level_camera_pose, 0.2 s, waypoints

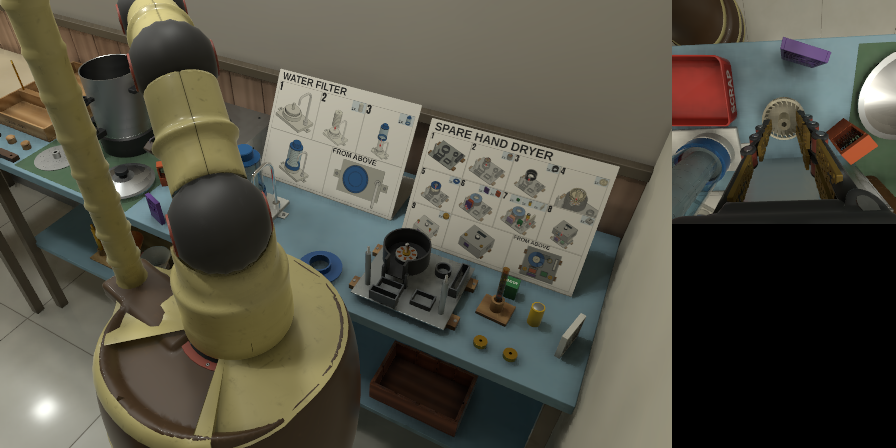R -413 911 1181, 0 100 1, -87 0 50, 39. Base. Camera 969, -1 67 74, 100 2 0
R397728545500600501413500550039 B500500500

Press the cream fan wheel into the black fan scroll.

R397731545500600500413500550039
